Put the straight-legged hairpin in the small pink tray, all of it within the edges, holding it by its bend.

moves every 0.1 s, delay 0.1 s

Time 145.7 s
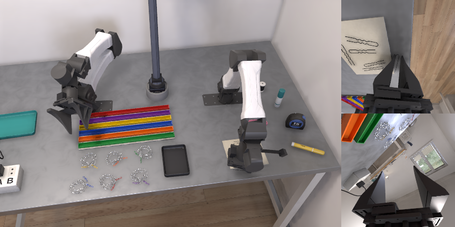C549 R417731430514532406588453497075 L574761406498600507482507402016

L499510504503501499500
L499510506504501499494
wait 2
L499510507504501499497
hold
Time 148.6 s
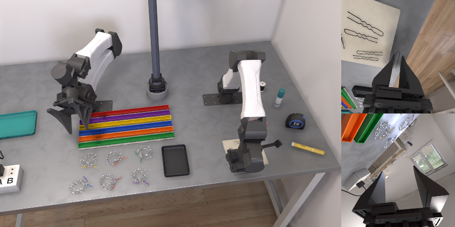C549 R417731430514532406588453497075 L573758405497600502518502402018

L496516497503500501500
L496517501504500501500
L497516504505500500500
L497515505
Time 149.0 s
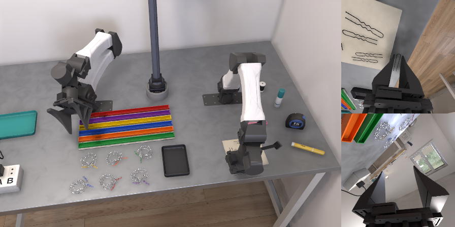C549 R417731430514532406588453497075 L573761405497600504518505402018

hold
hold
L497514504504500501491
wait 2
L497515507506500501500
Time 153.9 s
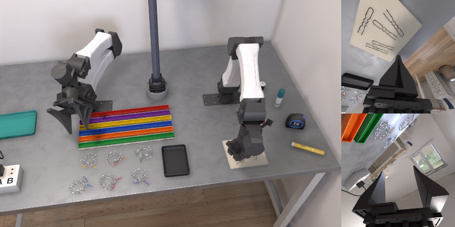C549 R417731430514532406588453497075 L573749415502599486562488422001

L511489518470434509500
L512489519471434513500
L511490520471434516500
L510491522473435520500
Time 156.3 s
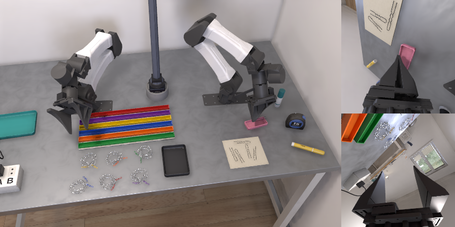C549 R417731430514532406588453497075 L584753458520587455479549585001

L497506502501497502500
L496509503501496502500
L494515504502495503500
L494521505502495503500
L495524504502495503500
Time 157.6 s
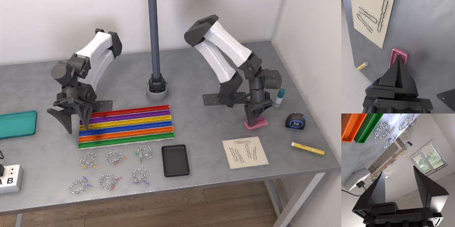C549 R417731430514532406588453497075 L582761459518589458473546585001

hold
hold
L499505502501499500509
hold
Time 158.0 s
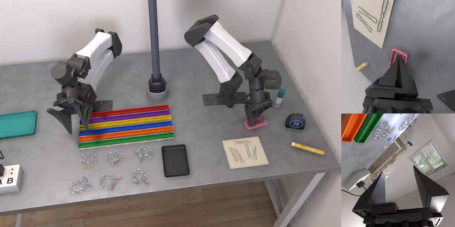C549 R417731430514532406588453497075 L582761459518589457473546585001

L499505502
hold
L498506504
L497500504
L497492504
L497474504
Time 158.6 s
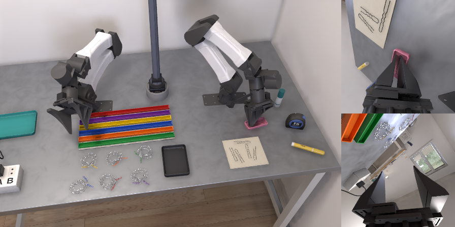C549 R417731430514532406588453497075 L582760458519588456473548584010

L498455503501500500537
L502435498497500498500
L505425492494500495540
L505431487492500495527
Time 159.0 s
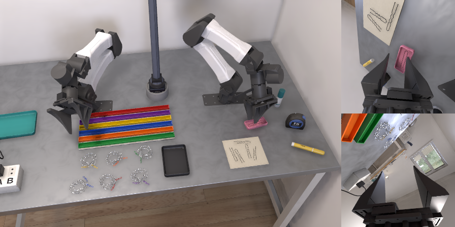C549 R417731430514532406588453497075 L584748457522586455475550583061

L504444483492500497514
L502461481493500499500
L501474481494500501500
L501483485495499501500
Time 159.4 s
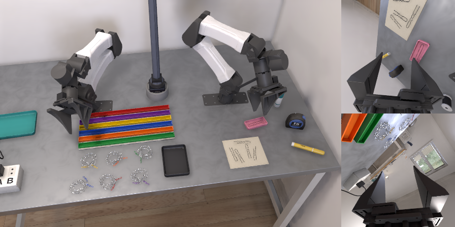C549 R417731430514532406588453497075 L586735453526582449478556580075

hold
hold
hold
hold
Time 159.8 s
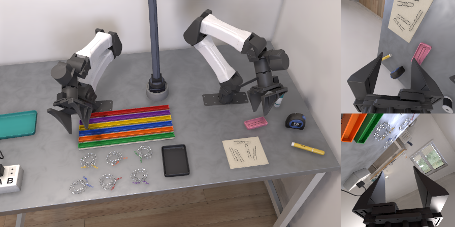C549 R417731430514532406588453497075 L585734452525582449476556579075

hold
hold
hold
hold
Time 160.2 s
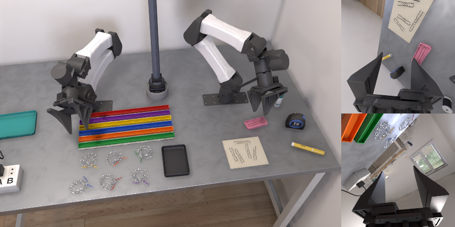C549 R417731430514532406588453497075 L585734452525582449475556579075

hold
hold
hold
hold
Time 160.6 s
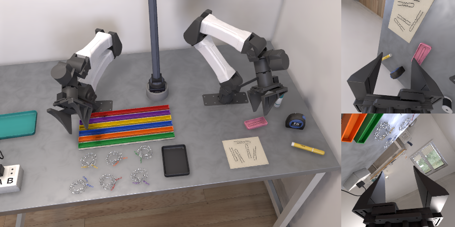C549 R417731430514532406588453497075 L585734452525582449475556579075

done
